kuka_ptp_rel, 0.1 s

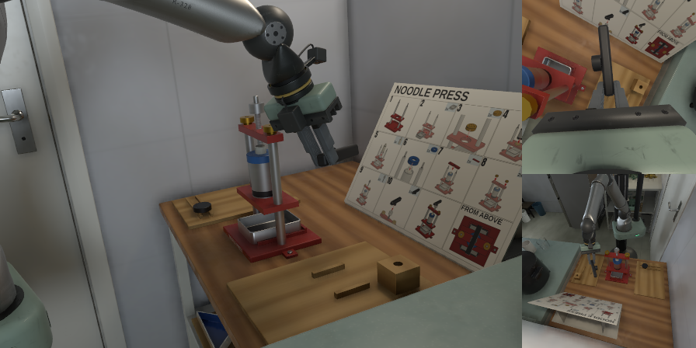R joints 58 25 32 93 -11 43 -35, 557 -312 195, 37 -11 -92, 16 -97 18, 17. Torso joints 377. Base. Camera 10 -795 395, 61 73 -29, 74 -66 -10

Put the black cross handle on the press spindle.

PTP_REL {A1 -0.23, A2 -1.37, A3 -0.10, A4 -2.83, A5 0.33, A6 3.65, A7 -0.19}
GRIP(0.0)
